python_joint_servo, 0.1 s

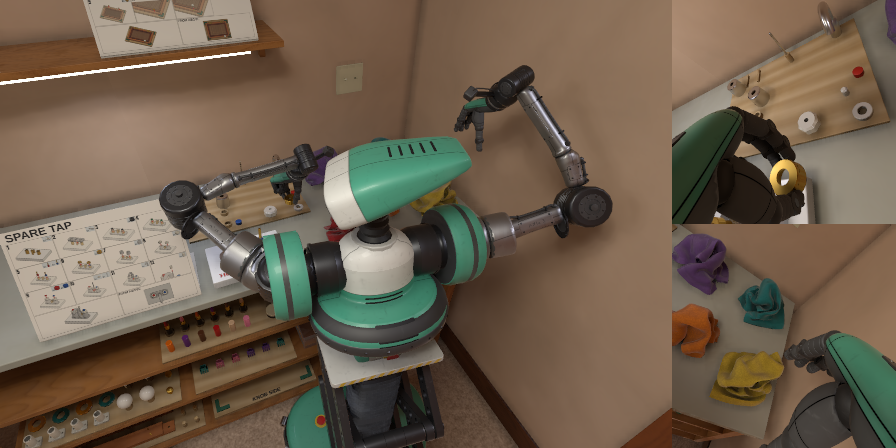R joints 51 108 11 112 113 -97 25, 331 -372 387, 0 0 -100, 100 0 0, 96, tips 15 -12 123, 21 106 124, 4 106 125, -13 107 122, -28 104 102. L joints 120 46 -90 124 73 -104 103, 457 130 178, 0 0 -100, -87 -49 0, 27, tips 15 -26 124, 23 -68 124, 6 -69 125, -10 -43 56, -22 -42 51. Torso joints 210. Base. Camera -529 243 920, 73 -19 -66, -25 -97 0
right.servo_j([0.898, 1.888, 0.191, 1.960, 1.971, -1.700, 0.430])
right.gripper.move(0.096)
right.move_thumb(0.015, -0.012, 0.123)
right.move_index(0.021, 0.106, 0.124)
right.move_middle(0.004, 0.106, 0.125)
right.move_ring(-0.013, 0.107, 0.122)
right.move_little(-0.028, 0.104, 0.102)
left.servo_j([2.087, 0.794, -1.579, 2.171, 1.279, -1.812, 1.801])
left.gripper.move(0.027)
left.move_thumb(0.015, -0.026, 0.124)
left.move_index(0.023, -0.068, 0.124)
left.move_middle(0.006, -0.069, 0.125)
left.move_ring(-0.010, -0.043, 0.056)
left.move_little(-0.022, -0.042, 0.051)
torso.move(0.210)
base.move(0.000, 0.000, 0.000)

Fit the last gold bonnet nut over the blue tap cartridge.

right.servo_j([0.906, 1.882, 0.186, 1.960, 1.967, -1.704, 0.429])
left.servo_j([2.088, 0.790, -1.579, 2.170, 1.280, -1.815, 1.804])
left.gripper.move(0.013)
left.move_thumb(0.015, -0.053, 0.115)
left.move_index(0.022, -0.059, 0.122)
left.move_middle(0.005, -0.050, 0.116)
left.move_ring(-0.011, -0.042, 0.056)
left.move_little(-0.021, -0.041, 0.051)
base.move(-0.002, 0.000, 0.106)
